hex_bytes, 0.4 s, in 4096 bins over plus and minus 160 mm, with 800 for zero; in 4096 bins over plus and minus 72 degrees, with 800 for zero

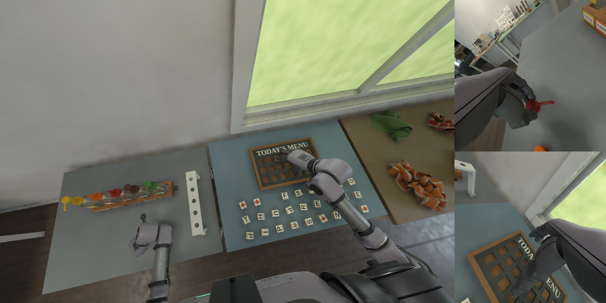R 285 697 197, 0 100 0, -60 0 80, 96, tips 15 -12 123, 26 105 124, 5 106 125, -16 106 122, -40 102 103. L -411 888 -133, 2 100 -3, 83 0 56, 20, tips 10 -28 123, 22 -62 125, 5 -64 125, -11 -40 60, -27 -38 55. Base. Camera 1710, 0 93 36, 100 0 0

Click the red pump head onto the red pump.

800800800800800800000800800800800800800800800800800800800800800800AC57885547CA793B8CF0F80F7FD7FB8008008008008117EB7FE7F17E67FF7F27DE800800800
